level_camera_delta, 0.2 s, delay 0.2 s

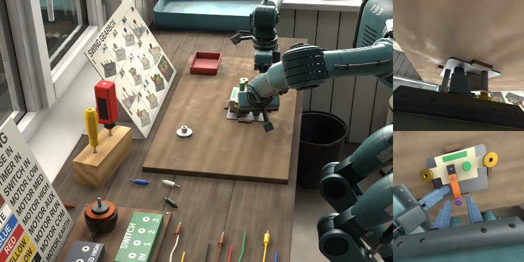R 173 867 1611, 0 100 0, 18 0 98, 32. L 151 935 1576, 1 74 68, -100 1 0, 0. Base. Camera 973, -1 54 84, 100 2 0

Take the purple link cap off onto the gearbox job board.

R499510500500500500500 L500508500499500500501
